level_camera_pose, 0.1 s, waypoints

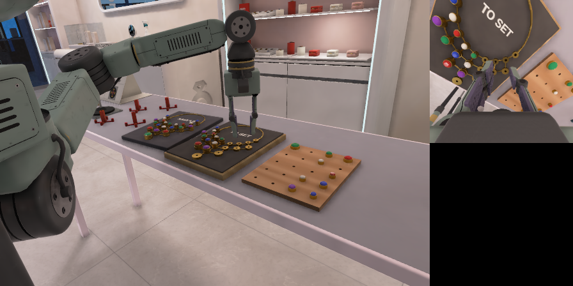R 52 271 697, -1 100 0, 100 1 -5, 32. Base. Camera 346, -3 40 91, 100 9 0
R513568424499600500600501495032 B500500500

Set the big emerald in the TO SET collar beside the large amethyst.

R520568424500600500600500494032
